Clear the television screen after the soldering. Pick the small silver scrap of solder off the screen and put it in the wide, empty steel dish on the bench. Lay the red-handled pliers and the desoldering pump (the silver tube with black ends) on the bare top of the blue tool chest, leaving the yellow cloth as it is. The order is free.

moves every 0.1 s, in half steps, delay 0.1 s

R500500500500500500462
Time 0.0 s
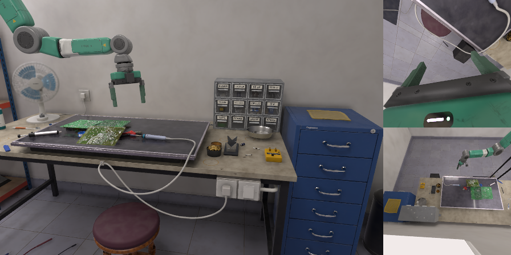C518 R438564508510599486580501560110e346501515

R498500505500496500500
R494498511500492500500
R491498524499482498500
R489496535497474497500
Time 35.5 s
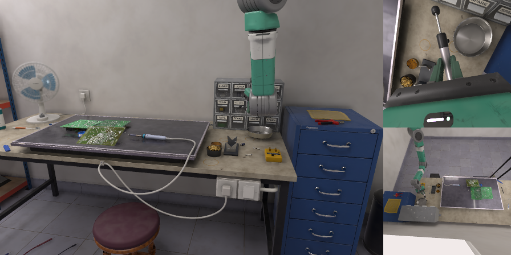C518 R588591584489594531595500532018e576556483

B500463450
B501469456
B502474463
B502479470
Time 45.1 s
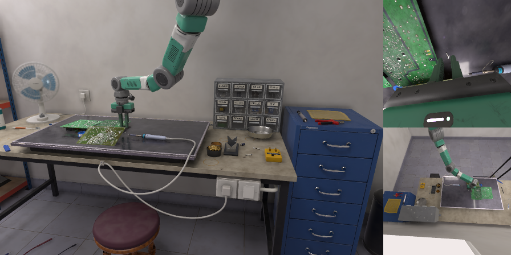C518 R410612582500600500599500485018e477536530

R504532498500492500500
R500532500
R500524500
R500514500
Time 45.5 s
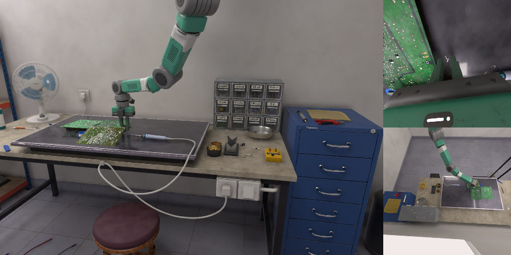C518 R410617582500600500599500490018e475535530

R500506500
hold
hold
hold
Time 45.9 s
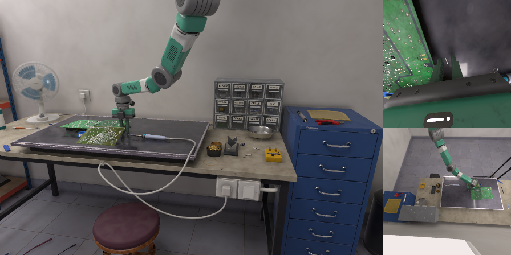C518 R411619582500600500599500490018e475535529

R500502500
hold
R499502498
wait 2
R499502498500500500497
R500502500
R500502500500500500497
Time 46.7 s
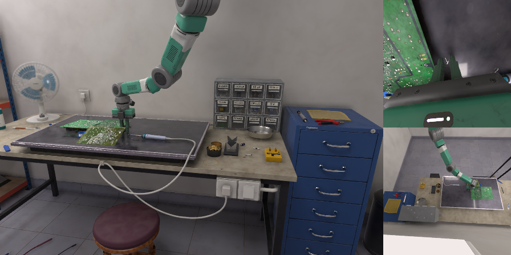C518 R410619582500600500599500490015e475535529

hold
R500502500500500500497
hold
R500502500500500500497
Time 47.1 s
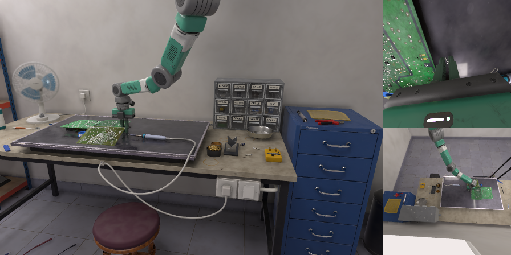C518 R410619582500600500599500490009e475535530

hold
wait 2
R502490499
R502474499500500500490
R507450501504502500500e530514500
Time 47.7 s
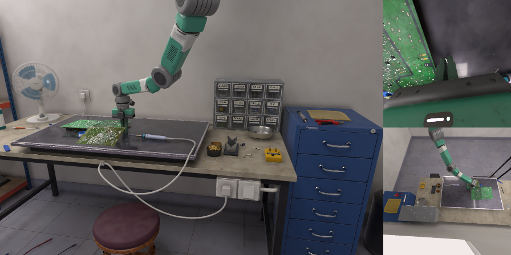C518 R411618582500600500599500490005e476536529

R515434504508502499500
R532430508514504498500
R541442508516504497500
R530468504510504498500
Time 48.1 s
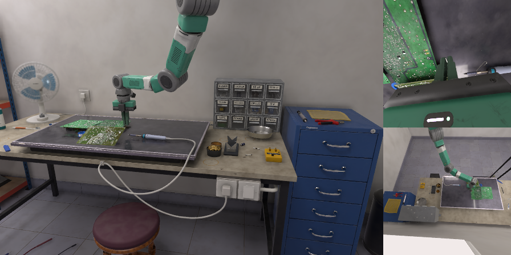C518 R414605583500600508599501488004e485541526

hold
hold
hold
hold
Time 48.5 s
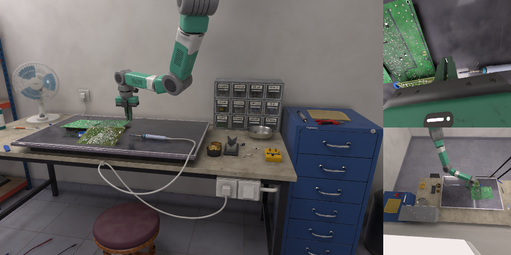C518 R417603583501599510599500487004e486542526

hold
R519500503500502500500
R539500505500504500500
R572500510502506499500
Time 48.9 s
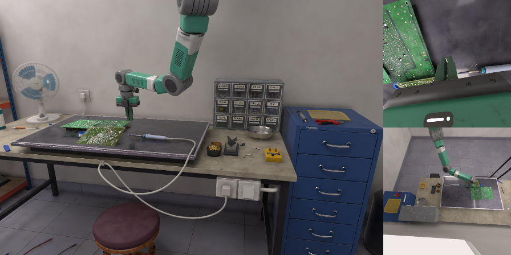C518 R421603583501599510599500485004e488543524

R594500511502508499500
R613500514502510499500
R618500516502510499500
R621498517502510499500
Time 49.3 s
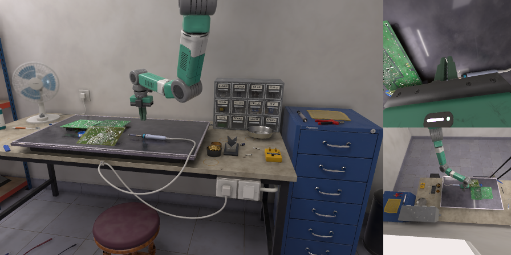C518 R439602585502599511598501480004e496548518

R620498515501510497500
R620498515503510497500
R621500517503510497500
R623500516504510498500
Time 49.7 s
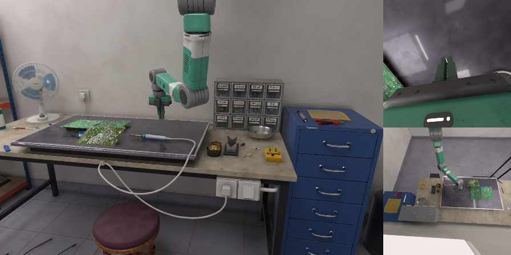C518 R466602588503599513596500473004e504554505

R621500517504510498500
R621498517503512497500
R621498517503512497500
R619498517504510498500
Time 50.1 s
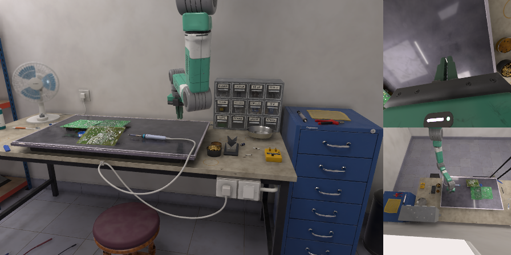C518 R487602591505599514594500466004e507555500

R621498517504510498500
R621498517504510498500
R621498517503510497500
R618498516505510496500
